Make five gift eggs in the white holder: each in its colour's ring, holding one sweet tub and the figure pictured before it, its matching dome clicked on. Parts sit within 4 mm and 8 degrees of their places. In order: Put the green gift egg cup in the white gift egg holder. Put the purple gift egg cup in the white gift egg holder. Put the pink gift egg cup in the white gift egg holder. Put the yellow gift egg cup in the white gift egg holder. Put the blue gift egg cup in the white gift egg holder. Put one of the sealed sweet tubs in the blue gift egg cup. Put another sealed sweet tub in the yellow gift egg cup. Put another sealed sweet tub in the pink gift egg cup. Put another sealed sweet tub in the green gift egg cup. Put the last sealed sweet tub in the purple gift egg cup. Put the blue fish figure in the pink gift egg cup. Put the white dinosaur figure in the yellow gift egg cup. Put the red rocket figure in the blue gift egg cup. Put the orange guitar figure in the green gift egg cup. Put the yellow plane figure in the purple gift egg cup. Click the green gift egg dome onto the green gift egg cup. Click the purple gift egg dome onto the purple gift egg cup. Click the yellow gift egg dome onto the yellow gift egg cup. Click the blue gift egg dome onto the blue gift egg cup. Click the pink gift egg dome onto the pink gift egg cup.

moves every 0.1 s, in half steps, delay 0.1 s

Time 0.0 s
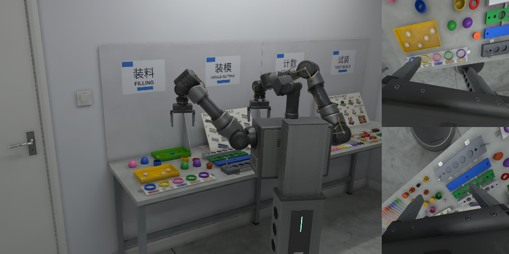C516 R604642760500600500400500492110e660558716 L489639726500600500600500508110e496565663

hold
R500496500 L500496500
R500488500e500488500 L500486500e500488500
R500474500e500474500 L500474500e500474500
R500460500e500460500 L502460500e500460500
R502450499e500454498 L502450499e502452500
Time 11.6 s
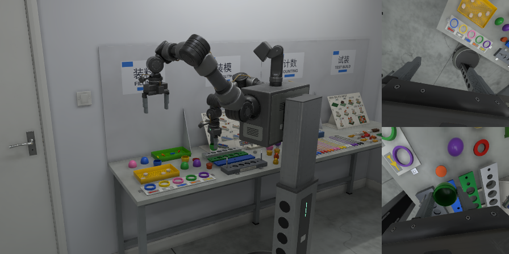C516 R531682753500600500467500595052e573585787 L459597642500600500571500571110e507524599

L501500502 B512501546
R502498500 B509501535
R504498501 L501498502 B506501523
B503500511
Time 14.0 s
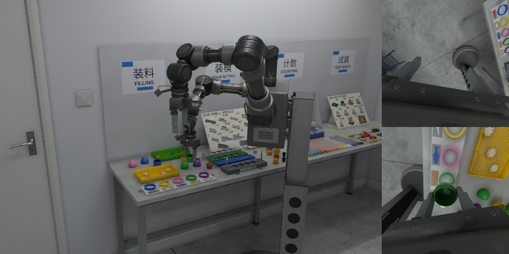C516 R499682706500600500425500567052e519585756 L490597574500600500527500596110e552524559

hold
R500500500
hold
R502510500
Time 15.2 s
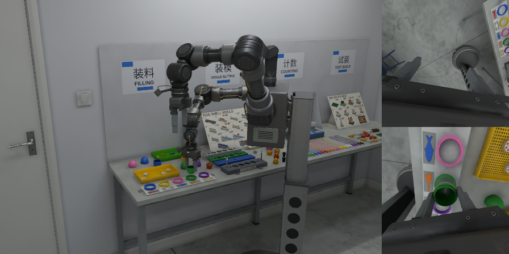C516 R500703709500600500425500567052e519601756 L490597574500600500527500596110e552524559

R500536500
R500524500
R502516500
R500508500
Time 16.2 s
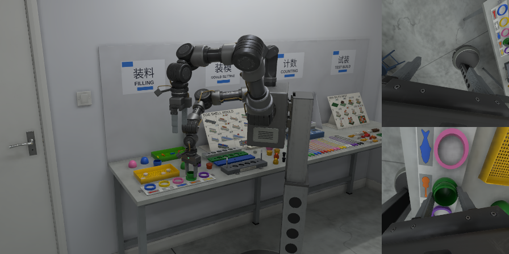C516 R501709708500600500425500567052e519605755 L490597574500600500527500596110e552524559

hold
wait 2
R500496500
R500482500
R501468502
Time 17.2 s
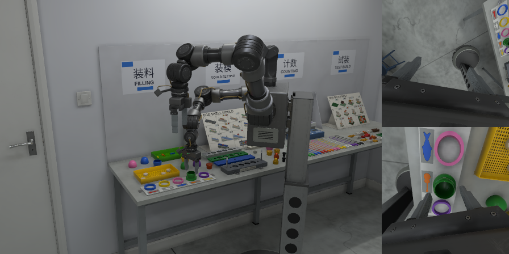C516 R502701711500600500427499568067e520599762 L490597574500600500527500596110e552524559

R553480597500518500500e526476597
R558482602500518500500
R562486603500518498500
R564488603500518498500
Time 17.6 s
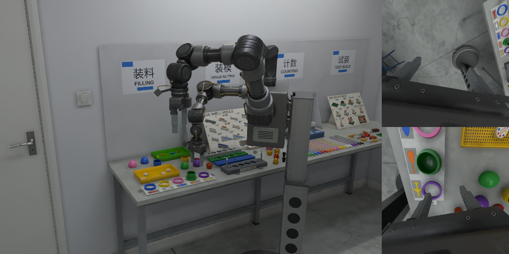C516 R512697730499600500435499576067e527595782 L490597574500600500527500596110e552524559

R566490602500518498500
R569492601500520500500
R569492599500520500500e572488595
R572492597500518500500e577486590
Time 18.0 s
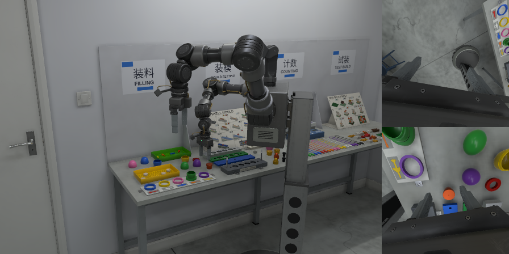C516 R525695750500600500446499584067e539593802 L490597574500600500527500596110e552524559

R574492598500518500500
R574494594500518498500
R576494594500520498500
R579496593500518500500e626514583
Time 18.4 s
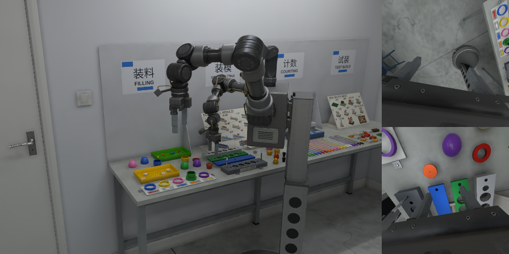C516 R539694769500600500457500590067e558592820 L490597574500600500527500596110e552524559

R581496591500518500500e638516578
R584496590500518500500
R584496588500518500500
R585498584500520498500
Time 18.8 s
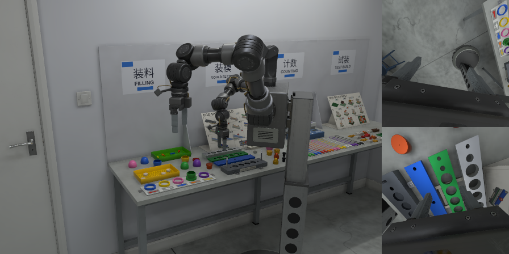C516 R555693787499600500469500595067e587594834 L490597574500600500527500596110e552524559

R587496582500520498500
R590498581500518500500
R592498579500518500500
R593498577502518500500
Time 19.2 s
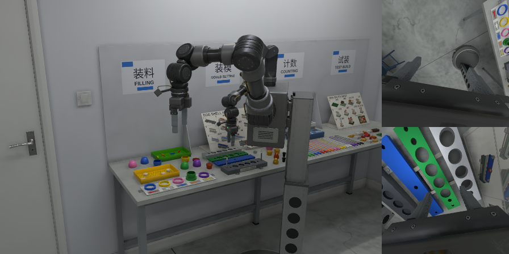C516 R572692803500600499481500598067e619596837 L490597574500600500527500596110e552524559

R593498575502520499500
R596500574500520498500
R596500572500518500500e625504458
R598502571500518500500
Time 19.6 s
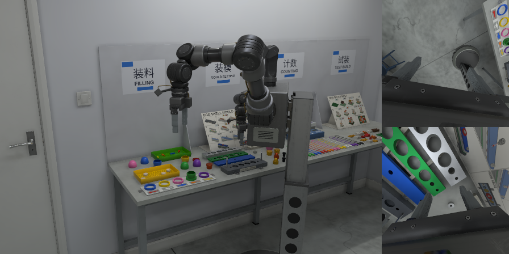C516 R591692818500600500494500600067e647599831 L490597574500600500527500596110e552524559

R601502569502518500500e597484453
R599502567502520500500e585486452
R602500565502520499500e577486452
R604502564500520500500e569494453
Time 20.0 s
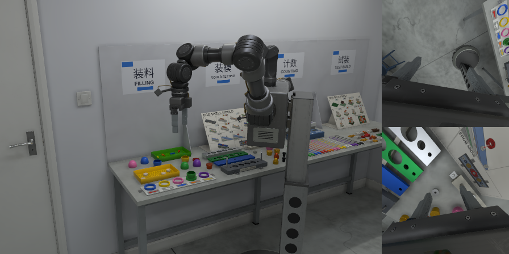C516 R610692832500600500507500600067e665596821 L490597574500600500527500596110e552524559

R603504559500518500500e557494458
R604506557500518500500e548496460
R608506556500518498500e539496466
R606506554500518500500e534498471
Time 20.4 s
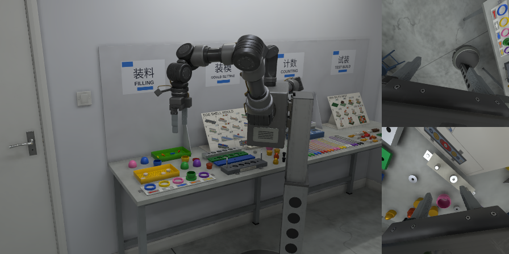C516 R631693844500600499520501598067e676595813 L490597574500600500527500596110e552524559

R607508552502518500500
R606512548502518499500
R601516544502518499500
R582520536500514500500
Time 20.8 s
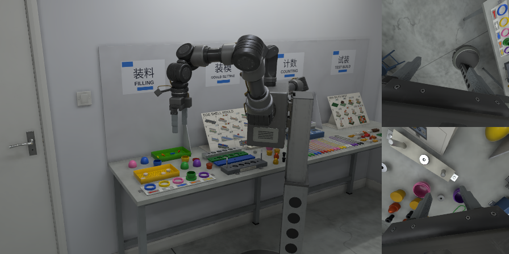C516 R652695854500600500531500595067e679594810 L490597574500600500527500596110e552524559

R558526524500510500500e500518502
R532530514500506498500
R513532505
R503526503
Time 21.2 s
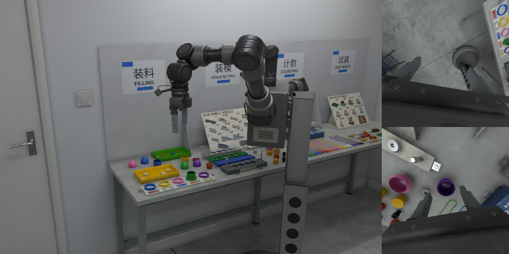C516 R662701858500600499538500593067e679598810 L490597574500600500527500596110e552524559

hold
hold
hold
hold
R500510498
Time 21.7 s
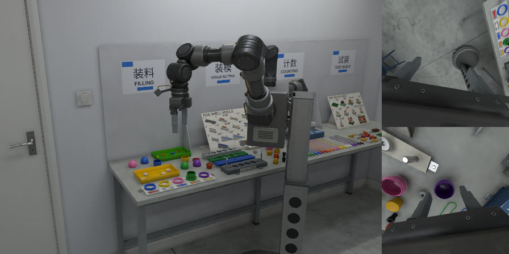C516 R662703859501600500538500593067e678599811 L490597574500600500527500596110e552524559

R501522496501502502500
R501532496
R501534496
R500528500
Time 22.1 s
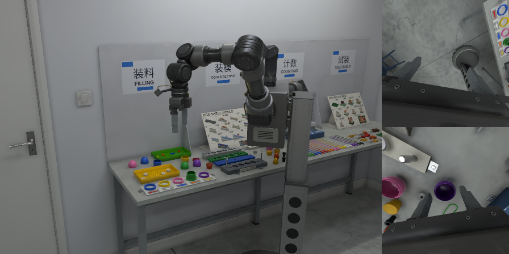C516 R663708858500600500539500592067e678602811 L490597574500600500527500596110e552524559

R500520500
hold
hold
hold
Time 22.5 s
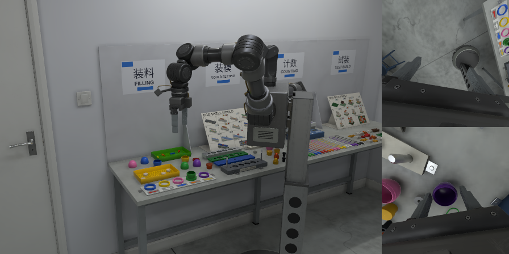C516 R663711858499600500538500592067e677603811 L490597574500600500527500596110e552524559

hold
hold
R500500500500500500484
hold
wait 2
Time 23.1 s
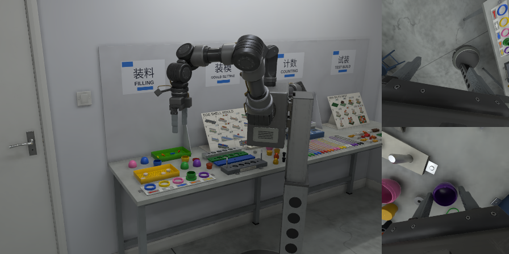C516 R663711858499600500538500592054e677603811 L490597574500600500527500596110e552524559

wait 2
R498492500
R498478500499500498500e503490497
R500456498e510478494
R500432498e515460489
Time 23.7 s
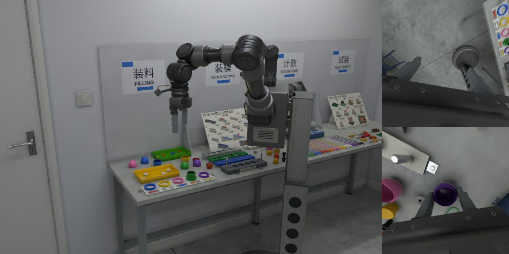C516 R662708858500600500538500592053e678601811 L490597574500600500527500596110e552523559

R499422498e517454488
R492430498e514460491
R471448491e510472494
R443466482e500484500
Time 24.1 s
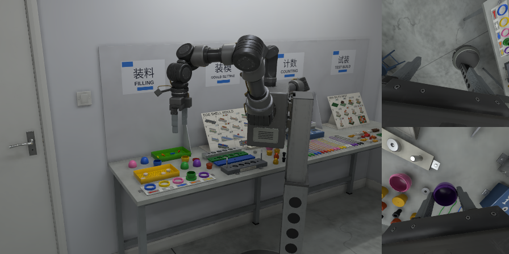C516 R662694858501600500539500592053e681593808 L490597574500600500527500596110e552524559

R414478472e494494507
R398486463e486502515
R389488457e479508520
R386492452e473510528
